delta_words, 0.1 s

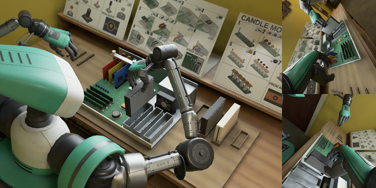R -5 827 937, 4 100 3, -79 1 61, 20, tips 15 30 123, 23 65 125, 6 65 125, -10 42 56, -22 42 51. L -302 822 1131, 15 93 34, -96 5 29, 30, tips 14 -24 124, 24 -69 125, 7 -70 125, -10 -40 66, -21 -39 60. Base. Camera 1026, 0 68 74, 100 0 0

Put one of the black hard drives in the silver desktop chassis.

R left 5 down 26 tipaway 0 close 15t503525490i499487496m500489495r500500500l501500500 L right 0 open 1t500500500i500500500r500500500l500500500 B500500500
